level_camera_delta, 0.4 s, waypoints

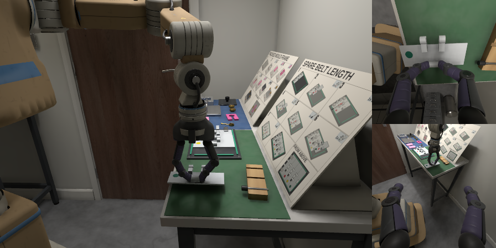R -254 105 191, 60 45 66, 75 -4 -66, 126, tips 0 -74 146, 0 74 147. L 5 309 480, 0 100 0, 99 0 -13, 14, tips 0 15 145, 0 -15 146. Camera 347, -2 34 94, 100 6 0

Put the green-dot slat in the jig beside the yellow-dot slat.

R500500500 L527484573500498500486t500478488i500534480
